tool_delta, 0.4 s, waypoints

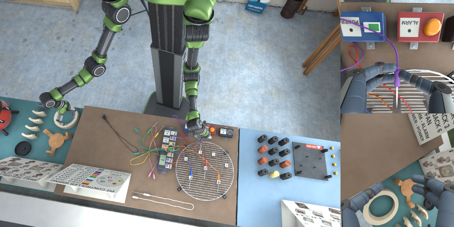R -697 1373 562, 2 90 -43, -50 -37 -79, 55, tips 0 -36 134, 12 36 135, -12 36 135. L 215 1466 470, 1 100 3, 97 0 -24, 4, tips 0 11 126, 12 -10 130, -12 -10 130. Base. Camera 2389, 0 91 41, 100 0 0

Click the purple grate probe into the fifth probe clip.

R500500500500500500501t500500500i500500500m500500500 L488501500500500500496t500492495i500509495m500510495 B500500500
